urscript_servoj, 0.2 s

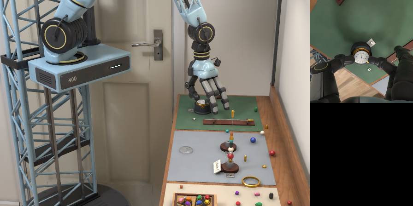R joints -27 31 17 125 -25 24 69, 465 340 41, 5 0 -100, 99 -9 5, 34, tips 0 -30 157, 30 100 173, 0 28 160, -30 100 173. Torso joints 522. Camera 1590 -971 765, -67 63 -39, 69 72 -2
servoj([-0.4629, 0.5458, 0.2925, 2.1886, -0.4426, 0.4255, 1.2079])
rq_move(198)
set_thumb([0.000, -0.030, 0.157])
set_index([0.030, 0.100, 0.173])
set_middle([0.000, 0.028, 0.160])
set_ring([-0.030, 0.100, 0.173])
set_torso([0.522])

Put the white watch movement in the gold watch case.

servoj([-0.4645, 0.5472, 0.2909, 2.1888, -0.4437, 0.4228, 1.2092])
rq_move(191)
set_thumb([0.000, -0.032, 0.157])
set_middle([0.000, 0.030, 0.160])
